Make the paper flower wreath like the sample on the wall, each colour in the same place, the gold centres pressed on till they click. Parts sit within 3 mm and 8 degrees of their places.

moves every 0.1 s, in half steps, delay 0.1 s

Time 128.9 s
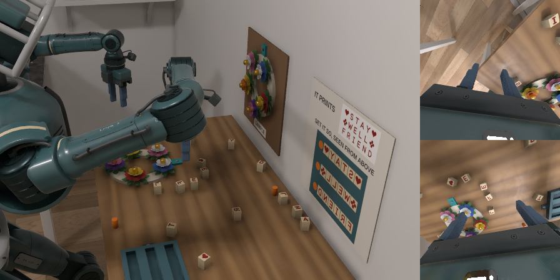C528 R483650521500600500518500402110e486590445 L423662619500600500571500430049e349615620

hold
hold
hold
hold
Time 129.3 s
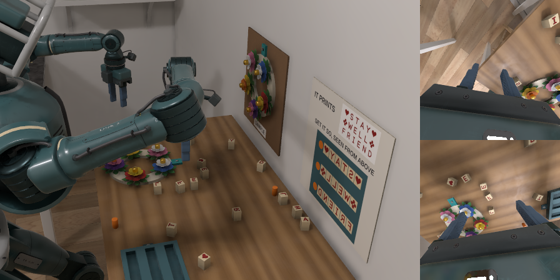C528 R483650521501600500518500402110e486590445 L423662619500600500571500430049e349615620

done
